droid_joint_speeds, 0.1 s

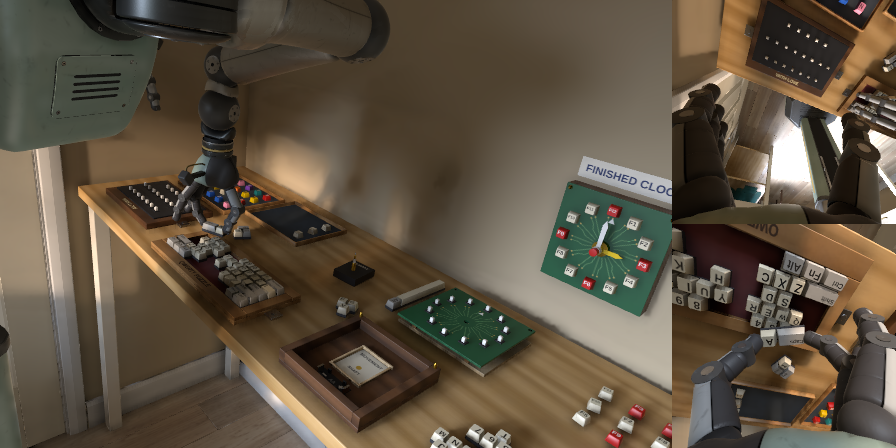R joints 86 8 -109 101 -70 -8 87, 421 22 886, 1 3 -100, -8 100 2, 43, tips 0 -32 144, 23 79 145, 0 29 146, -23 87 142. L joints -37 137 27 117 -55 23 -120, 476 322 1082, 0 0 -100, 0 -100 0, 126, tips 0 76 145, 23 -74 147, 0 -74 147, -23 -74 147. Torso joints 811. Base. Camera -318 -627 1317, 82 41 -39, 49 -86 12

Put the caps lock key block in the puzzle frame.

[-0.26, -0.21, 0.18, -0.14, -0.22, -0.21, 1.04, 0.77, 0.000, 0.000, 0.000, 0.000, 0.000, 0.000, 0.000, 0.000, 0.000, 0.000, 0.000, 0.000, -0.07, 0.00, -0.01, 0.00, 0.04, -0.06, 0.01, 0.00, 0.000, 0.000, 0.000, 0.000, 0.000, 0.000, 0.000, 0.000, 0.000, 0.000, 0.000, 0.000, 0.029, 0.000, 0.000, 0.00]
